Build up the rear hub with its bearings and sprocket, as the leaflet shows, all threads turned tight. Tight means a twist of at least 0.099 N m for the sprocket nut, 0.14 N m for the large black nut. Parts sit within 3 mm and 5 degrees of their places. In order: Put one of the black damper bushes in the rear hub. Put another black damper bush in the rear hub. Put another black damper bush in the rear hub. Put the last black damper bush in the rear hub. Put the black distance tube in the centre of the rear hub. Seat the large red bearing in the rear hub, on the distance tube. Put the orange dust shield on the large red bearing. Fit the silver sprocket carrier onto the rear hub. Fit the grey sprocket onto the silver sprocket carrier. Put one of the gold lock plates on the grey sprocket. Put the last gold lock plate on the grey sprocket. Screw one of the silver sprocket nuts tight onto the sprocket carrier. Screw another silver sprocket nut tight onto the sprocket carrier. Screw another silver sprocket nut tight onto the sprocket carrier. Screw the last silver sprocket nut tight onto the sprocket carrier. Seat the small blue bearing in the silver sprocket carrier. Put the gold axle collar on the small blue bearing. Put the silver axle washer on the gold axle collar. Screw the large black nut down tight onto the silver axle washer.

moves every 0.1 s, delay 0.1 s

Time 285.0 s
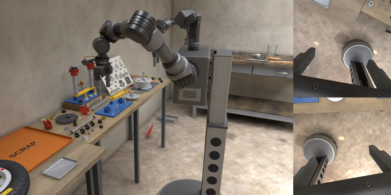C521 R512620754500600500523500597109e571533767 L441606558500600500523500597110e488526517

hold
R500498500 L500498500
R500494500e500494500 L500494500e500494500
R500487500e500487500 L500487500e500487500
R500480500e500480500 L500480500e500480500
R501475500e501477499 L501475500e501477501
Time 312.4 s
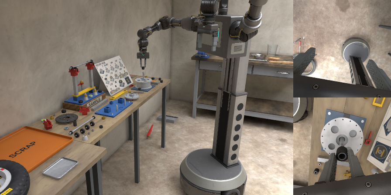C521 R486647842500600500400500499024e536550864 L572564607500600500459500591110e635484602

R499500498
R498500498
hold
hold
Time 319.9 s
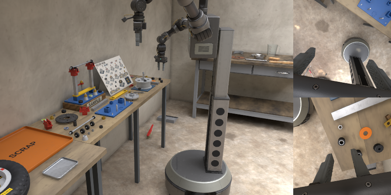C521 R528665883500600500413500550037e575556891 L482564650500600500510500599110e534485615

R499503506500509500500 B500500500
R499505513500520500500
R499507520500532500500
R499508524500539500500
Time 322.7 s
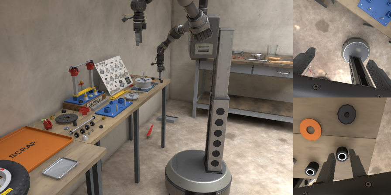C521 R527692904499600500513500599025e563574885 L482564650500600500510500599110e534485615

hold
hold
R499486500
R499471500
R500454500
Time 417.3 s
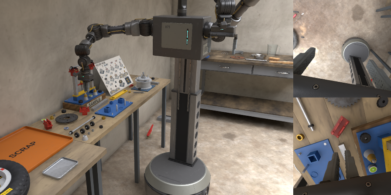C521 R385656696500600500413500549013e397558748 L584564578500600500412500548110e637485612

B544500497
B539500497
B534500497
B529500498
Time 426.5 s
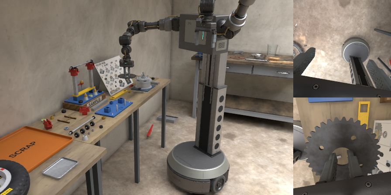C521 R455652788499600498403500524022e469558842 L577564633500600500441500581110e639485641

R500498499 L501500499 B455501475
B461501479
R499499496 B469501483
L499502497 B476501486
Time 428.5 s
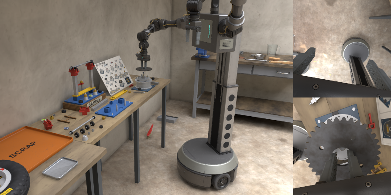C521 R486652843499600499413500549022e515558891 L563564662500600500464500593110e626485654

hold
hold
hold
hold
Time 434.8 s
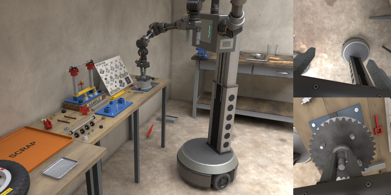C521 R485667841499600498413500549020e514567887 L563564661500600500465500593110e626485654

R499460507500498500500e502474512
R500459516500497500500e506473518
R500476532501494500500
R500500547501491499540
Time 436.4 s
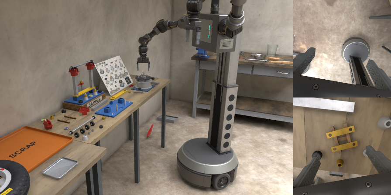C521 R484674908500600499400501504098e531562911 L563564662500600500465500594110e626485653

R500542507
R500531501
R500517499
hold
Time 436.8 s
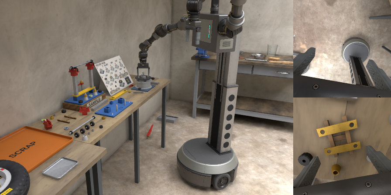C521 R484688911500600500400500503098e528573905 L563564661500600500465500593110e626485653

R501500500500500500500
hold
hold
hold
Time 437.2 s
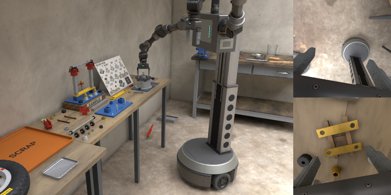C521 R484688911500600500400500503098e528574905 L564564661500600500465500593110e626485654

hold
R499504499
R499508498
R499512497500499501500
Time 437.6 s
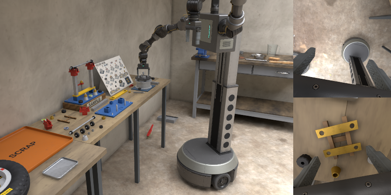C521 R484689911500600500400500503098e528574904 L564564661500600500465500593110e626485654

R499512498
R500509499
hold
R500500500
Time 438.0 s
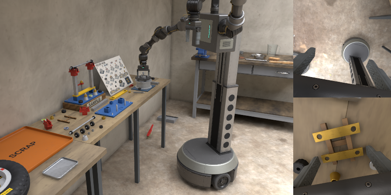C521 R484693910500600500400500502098e527578902 L563564661500600500465500593110e626485654

R500499500500500500460
R500499500500500500460
R500500500500500500460
R500500500500500500490
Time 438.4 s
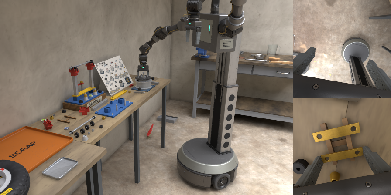C521 R484693910500600500400500502085e527578902 L564564661500600500465500593110e626485654

R500500500500500500490
R500500500500500500490
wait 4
R500486500
R500470500
R500452500
R501444496500499499500
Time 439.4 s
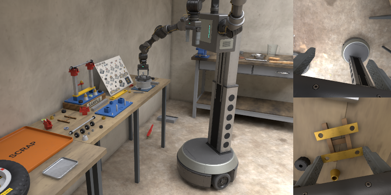C521 R484688910499600500400499502084e528574905 L563564661500600500465500593110e626485654

R502442486500493499500
R504448473500487499500e510469515
R506461457500480500500e503476507
R507472447500475500500
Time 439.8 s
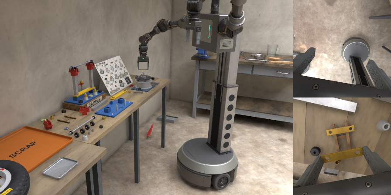C521 R484667905500600500400500494084e533560913 L564564662500600500465500593110e626485654

R508480441500472500500
R508482440500472499500
R508483440500472499500
R508483440500472499500
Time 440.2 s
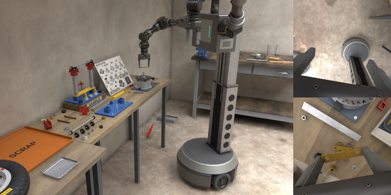C521 R487658884499600500408499460084e531555912 L563564661500600500465500593110e626485654

R508483440500472500500e478492476
R508483439499472500500e476491472
R508488439500471500500e473493465
R508497440500472499500
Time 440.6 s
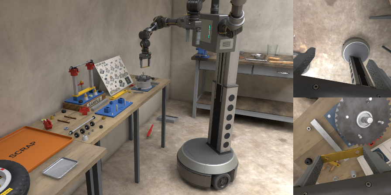C521 R490651861499600500430500429084e522553903 L563564661500600500465500593110e626485654

R507518449500476499500
R505535462499482500500
R503540479499490500500
R501534492
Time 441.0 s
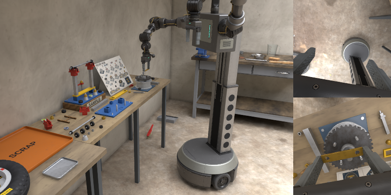C521 R492656841500600501456501410084e513556888 L564565661500600500465500593110e626485653

R500520500
R501508501500500501500
hold
hold
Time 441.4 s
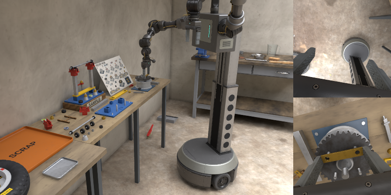C521 R492666839500600500460500408084e512562885 L563564662500600500465500594110e626485653

hold
hold
R499501501
R499502501
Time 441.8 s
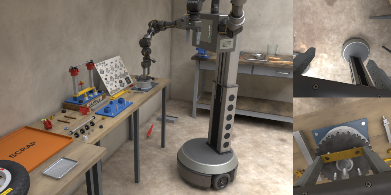C521 R492666838500600500460500408084e512562885 L563564661500600500465500593110e626485653

R500504500
R500506500
R500508500
R500509500
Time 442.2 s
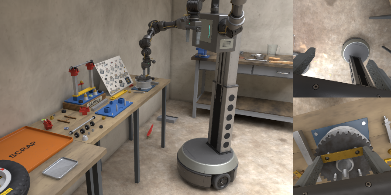C521 R492667839500600500460500408084e512562885 L564564661500600500465500593110e626485653

R500509500
R500508500
hold
hold
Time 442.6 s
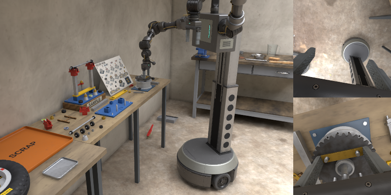C521 R492671839500600500460500408084e512565884 L563564661500600500465500593110e626485653

hold
R500501500500500499510
R500501500500500499508
hold
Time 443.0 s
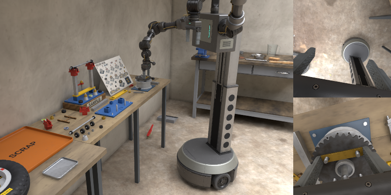C521 R492671838500600500460500408086e512565884 L564564661500600500465500593110e626485653

hold
R500492501
R500479501e500484506
R499464506500504500500e502476512
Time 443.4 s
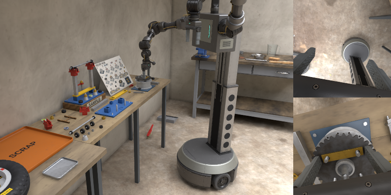C521 R492669839500600500460500408092e512565884 L563564661500600500465500593110e626485653

R498455517500510500500e509472524
R496461532500518500505e516478533
R494479548500526500500e521487537
R492497558500532500500
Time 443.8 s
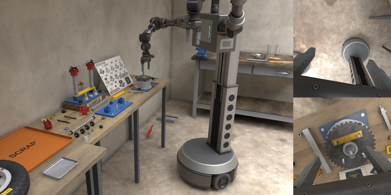C521 R491654846500600500445500416097e515555892 L564564661500600500465500593110e626485653

R490504562500535500500
R490507563500535500500
R491507562500534500500
R492510561500534500500
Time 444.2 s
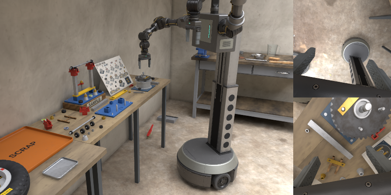C521 R488656871500600499414500449097e525555905 L563564662500600500465500593110e626485653

R491514559500533500500
R492526553501529500500
R493538543501524500500
R495550530501517500500e492521488
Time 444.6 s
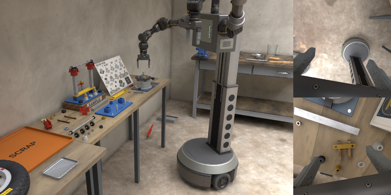C521 R485663892500600499401500489097e531558912 L564564661500600500465500593110e626485653

R497557517500510500500
R498554507
R500544501
R501529499
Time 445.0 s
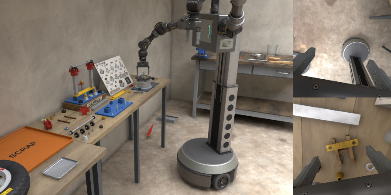C521 R484684899501600499400501502097e527568906 L563564661500600500465500593110e626485653

R501514499
hold
hold
hold
hold
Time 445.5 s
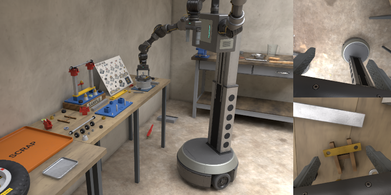C521 R484689899500600500400500501097e526573903 L564564661500600500465500593110e626485653

hold
hold
R500499499
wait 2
R500500500
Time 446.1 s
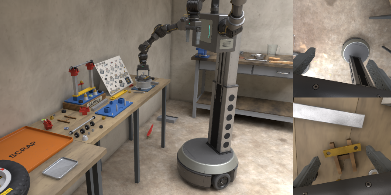C521 R484689899500600500400500501097e526573903 L563564661500600500465500593110e626485653

hold
R500501500
R500505499500501500500
R500510498
R500512498501501500500
R499511499
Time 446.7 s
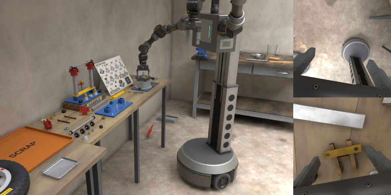C521 R484691898500600500400500502097e526574902 L564564661500600500465500593110e626485653

R500507499
hold
R500500500
R500499500500500500460
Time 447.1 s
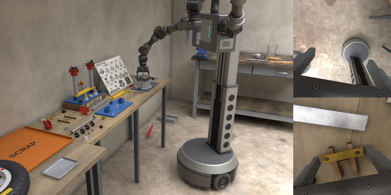C521 R484694898500600500400500503097e525577900 L563564661500600500465500593110e626485653

R500500500500500500460
R500500500500500500460
R500500500500500500460
R500500500500500500490
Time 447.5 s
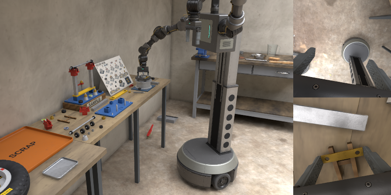C521 R484694898500600500400500503085e525577900 L563564661500600500465500593110e626485653

R500500500500500500490
R500500500500500500490
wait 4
R500487500
R500473500
R499457500
R500450496499498500500
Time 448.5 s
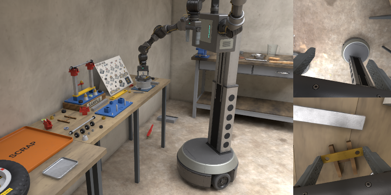C521 R484689898500600501400500503084e526574902 L563564661500600500465500593110e626485653

R499453482499489500500
R498462467500479500500
R495475453501471500500e487485489
R494482446500467499500e482488481
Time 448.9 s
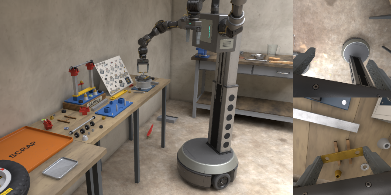C521 R483672892499600500401499489084e528563908 L564564662500600500465500593110e626485653

R494486443500464499500e478491475
R495487444500464500500e479491474
R495487443500464500500e479492471
R495487444500465500500e478494468
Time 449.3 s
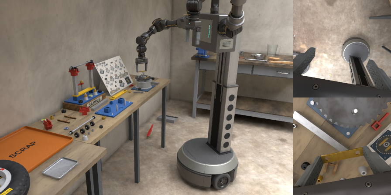C521 R481666871500600500416500446084e520559900 L563564661500600500465500593110e626485653

R495489445500466500500e479496466
R495495448500468500500e480497464
R496505463499477500500
R498515481499488500500
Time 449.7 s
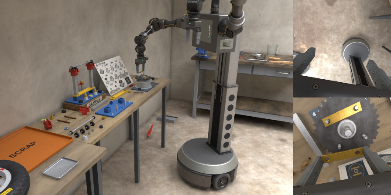C521 R478662850500600500449500414084e512557887 L564564661500600500465500593110e626485654

R500515495
R500507499500499500500
hold
hold
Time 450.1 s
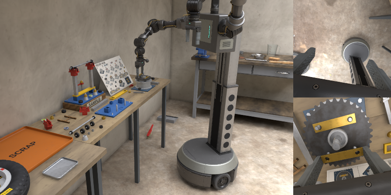C521 R478666845500600500458500409084e510559882 L563564661500600500465500593110e626485654

hold
hold
R500501501
R500502501
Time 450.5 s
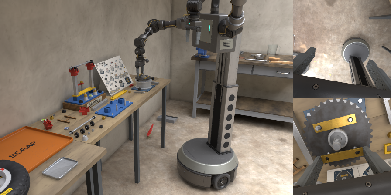C521 R478666845500600500458500409084e510559882 L563564661500600500465500593110e626485654

R501506501
R501509500
R500512500
R499511500
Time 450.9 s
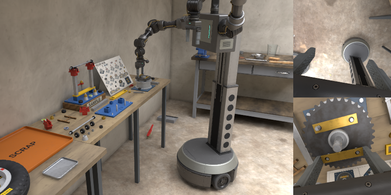C521 R478668845500600500458500409084e510561882 L564564662500600500465500593110e626485654

R500508500
hold
hold
hold
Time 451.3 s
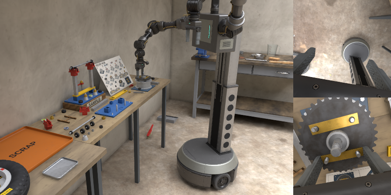C521 R478671845500600500458500409084e510563881 L564564661500600500465500593110e626485654

R500501500500500500510
R500501500500500500508
hold
hold
